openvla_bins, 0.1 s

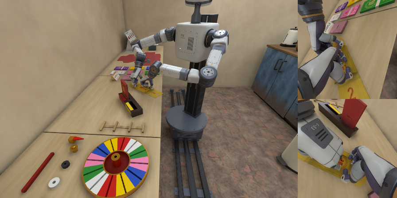R -78 -110 1120, 25 85 46, -68 50 -54, 22, tips 17 21 108, 17 73 107, 6 43 74, -10 40 66, -21 39 60. L -5 -81 1095, 6 86 51, 72 32 -62, 8, tips 17 -31 105, 18 -64 104, 7 -44 69, -10 -41 61, -21 -40 55. Base. Camera 525, -4 -84 -54

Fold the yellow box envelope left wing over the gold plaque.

121 127 129 129 129 127 58 128 128 128 128 128 128 128 128 128 128 128 128 128 128 128 128 128 128 128 128 128 26 128 128 128 128 128 128 128 128 128 128 128 128 128 128 128 128 128 128
